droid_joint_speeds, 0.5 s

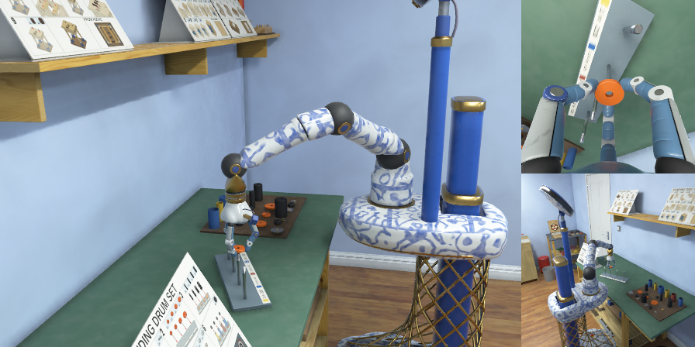R joints -62 57 -36 70 33 64 3, 486 394 135, -1 0 -100, 93 36 -1, 34, tips 0 -24 147, 23 14 147, -21 13 146. Torso joints 532. Base. Camera 43 1728 772, 26 -93 -28, -97 -26 -3

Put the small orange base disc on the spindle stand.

[0.01, 0.05, 0.03, 0.02, 0.01, -0.06, -0.01, 0.87, 0.000, 0.000, 0.000, 0.000, 0.000, 0.000, 0.000, 0.000, 0.000, 0.000, 0.000, 0.000, 0.000]
